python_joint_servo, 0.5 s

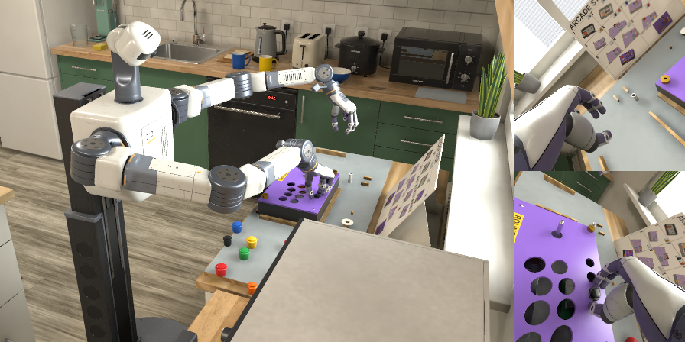R joints 79 -11 -86 62 66 -53 21, 561 259 92, 1 4 -100, 57 82 4, 30, tips 15 25 124, 23 70 126, 6 70 125, -10 42 58, -22 41 53. L joints 84 73 -72 57 102 -68 -34, 580 615 187, 0 0 -100, -97 26 0, 30, tips 16 -24 124, 24 -69 125, 6 -69 125, -10 -40 66, -22 -39 59. Torso joints 701. Camera 796 -1181 897, -26 85 -45, 95 31 2
right.servo_j([1.386, -0.187, -1.493, 1.079, 1.145, -0.924, 0.366])
right.gripper.move(0.030)
right.move_thumb(0.015, 0.025, 0.124)
right.move_index(0.023, 0.070, 0.126)
right.move_middle(0.006, 0.070, 0.125)
right.move_ring(-0.010, 0.042, 0.058)
right.move_little(-0.022, 0.041, 0.053)
left.servo_j([1.460, 1.280, -1.258, 1.002, 1.781, -1.181, -0.597])
left.gripper.move(0.030)
left.move_thumb(0.016, -0.024, 0.124)
left.move_index(0.024, -0.069, 0.125)
left.move_middle(0.006, -0.069, 0.125)
left.move_ring(-0.010, -0.040, 0.066)
left.move_little(-0.022, -0.039, 0.059)
torso.move(0.701)

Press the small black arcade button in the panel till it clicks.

right.servo_j([1.390, -0.214, -1.473, 1.039, 1.095, -0.857, 0.365])
right.gripper.move(0.035)
right.move_thumb(0.015, 0.021, 0.124)
right.move_index(0.024, 0.073, 0.126)
right.move_middle(0.006, 0.072, 0.125)
right.move_ring(-0.010, 0.041, 0.064)
right.move_little(-0.022, 0.040, 0.058)
left.servo_j([1.460, 1.279, -1.258, 1.001, 1.781, -1.181, -0.597])
left.move_ring(-0.010, -0.041, 0.065)
left.move_little(-0.021, -0.039, 0.058)
